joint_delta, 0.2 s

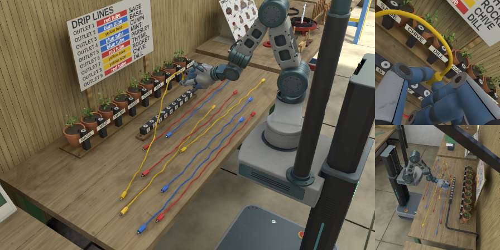R joints 74 -87 16 144 14 -42 108, 572 -123 151, 89 1 -45, -1 -100 -5, 4, tips 0 -22 159, -18 0 123, 0 0 148, 22 0 95. Torso joints 551. Base. Camera -228 1054 916, 46 -68 -58, -83 -55 -1

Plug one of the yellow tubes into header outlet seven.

R500500500500499500499496t500517492i494500490m500486490r501500504 B500500500
